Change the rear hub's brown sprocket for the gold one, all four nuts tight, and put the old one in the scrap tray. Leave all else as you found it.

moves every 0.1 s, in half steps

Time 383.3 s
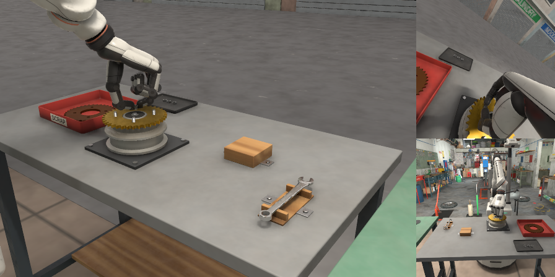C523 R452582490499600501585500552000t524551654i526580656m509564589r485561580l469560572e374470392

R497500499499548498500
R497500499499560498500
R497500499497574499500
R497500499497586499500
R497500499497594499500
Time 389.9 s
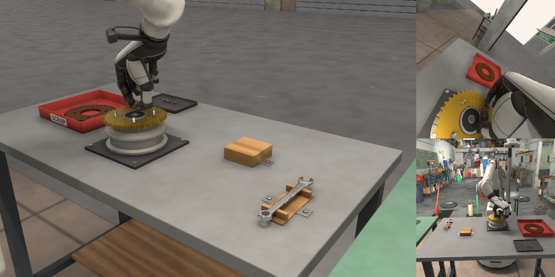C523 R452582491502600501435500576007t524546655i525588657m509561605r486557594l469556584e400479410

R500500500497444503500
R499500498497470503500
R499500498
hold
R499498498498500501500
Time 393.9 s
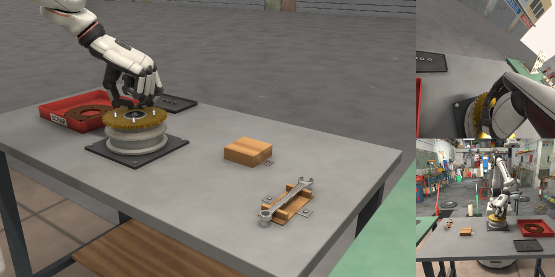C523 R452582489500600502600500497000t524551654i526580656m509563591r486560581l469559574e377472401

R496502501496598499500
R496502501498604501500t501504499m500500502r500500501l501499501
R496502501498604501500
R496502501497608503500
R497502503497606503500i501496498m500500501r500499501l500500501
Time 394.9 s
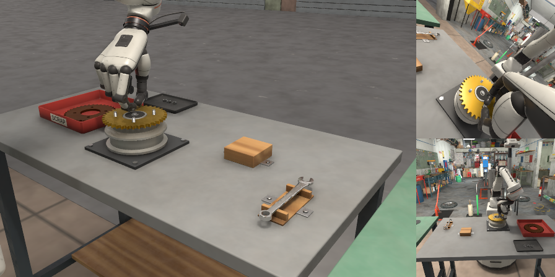C523 R451582491502600500454501411000t524552654i526581657m509563594r486559584l469558576e404496438

R502502499501598502500
R502502499503578503500m500500499r500501499l501500499
R501502497503556503500
R499502498503530501500
R499502498503510501500
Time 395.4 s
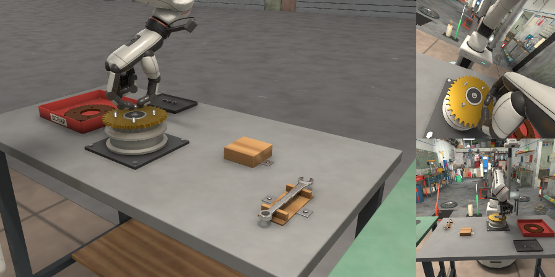C523 R451582491501600499411500454000t524552654i526580656m509563594r486560583l470558576e411498434

hold
hold
R499500498t500502500i500497499m500500501l500500501
R499498498t500501500i500499500m500500501l500500501
R499498498500498500500t500499500i500501500m500500499l500500499
Rt500498500i500502500m500500499l500500499
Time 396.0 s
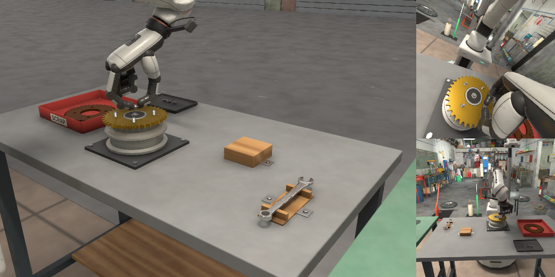C523 R451582491501600500410501456000t524552654i526581657m509562594r486560583l469558576e411498434

R499500498500498500500t500497500i500503500
R499498498500496500500t500497500i500503500
R499498498500482500500t500497500i499505500m500500502r500500501l501500501
R499498496502464499500t500497500m500499506r500499503l501499505
R497500497500438500500m500500508r499501505
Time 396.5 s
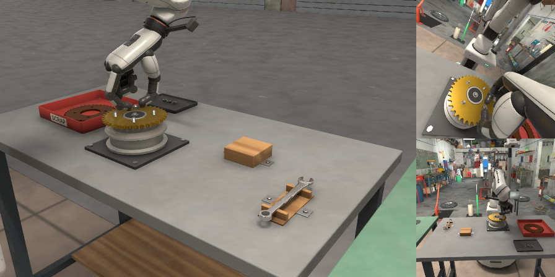C523 R451582491501600501418501443006t524547654i525587657m509562595r486559584l469557577e410498435

R497498497500414500500m500500508r499501505l500499505
R497500497499400498500m500499505r500500503l501498504
R498498494497396499500m500500503r500500503l501499503
R500498494497394497500m500500502r500499502l501500502
R501498496497392497500r500499502
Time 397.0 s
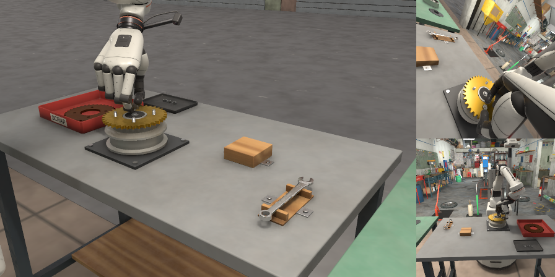C523 R451582490500600501496501400007t524546654i525587656m509561604r486560591l470555583e397491435

R501498496499392498500l500500501
R502498495499394498500r500499501
R501498496499394498500r500499501
R501498496501394497500r500499501
R501496496501396497500r500499501
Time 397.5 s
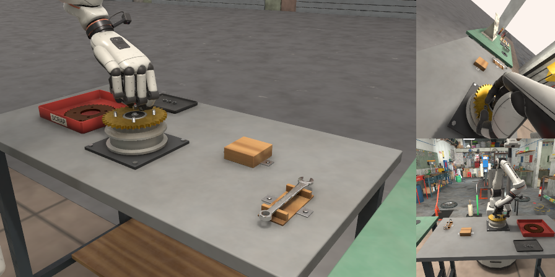C523 R451582490499600500583501444007t524546654i525587656m509561604r486558593l470555584e383477417

R501496497502402499500
R502498499502404499500
R501498497504404499500
R499498498504416499500
R501498497504430501500
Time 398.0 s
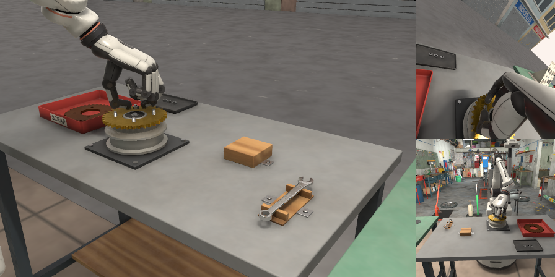C523 R452582490500600499595501530007t524546654i525587656m509561604r486557593l470555584e375471396

R501498497504444501500
R501498497504456501500
R501498497504460499500
R502498499502466499500
R502498499503470501500
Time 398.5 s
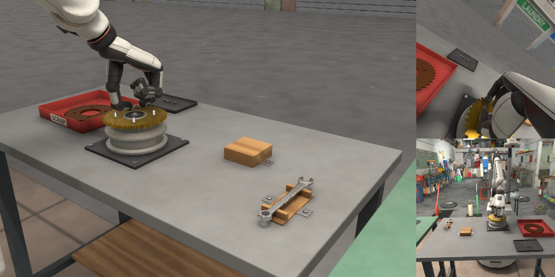C523 R452582490501600499574500568007t524546654i525588657m509561604r486557593l470555584e374470392

R502498499503472501500
R502498499503472501500
R500498500503470501500
R500498500503468501500
R502498499501468502500
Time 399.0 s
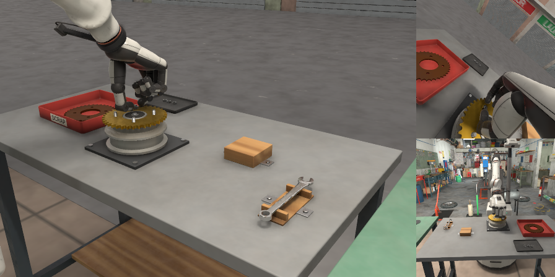C523 R453582490501600500552500586007t524546654i525588657m509561604r486557593l470555584e376470393

R502498499501464502500m499500501r500500501
R500498500503458501500
R500498500503450501500
R501498502501444502500
R501500502501438502500
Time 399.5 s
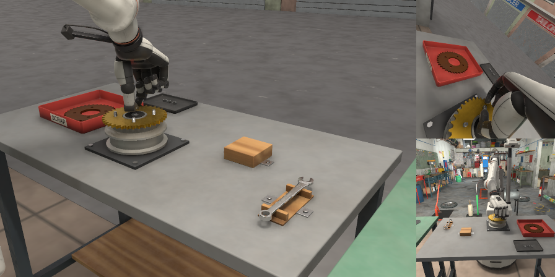C523 R453582490501600500510500599007t524546654i525588657m508561605r486557594l470555584e383472397

R500500500501426502500
R498500501501416504500
R498500501499408504500
R498500501497404503500
R497500499497420503500
